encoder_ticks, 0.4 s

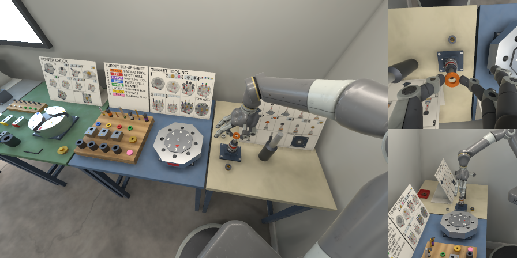R joints -6 33 50 101 -46 70 -75, 447 379 1031, -2 3 -100, -51 86 3, 31, tips 0 -28 175, 30 95 176, 0 26 178, -30 98 175. Torso joints 775. Base. Head 46 52. Camera -7 211 1637, 43 44 -79, 72 -70 0
1985,2419,2615,3193,1528,2840,1192,31,0,-28,175,30,95,176,0,26,178,-30,98,175,775,0,0,2048,2570,2640

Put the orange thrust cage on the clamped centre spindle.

1981,2429,2608,3201,1524,2820,1204,16,0,-21,173,30,96,176,0,13,174,-30,98,176,775,0,0,2048,2570,2640
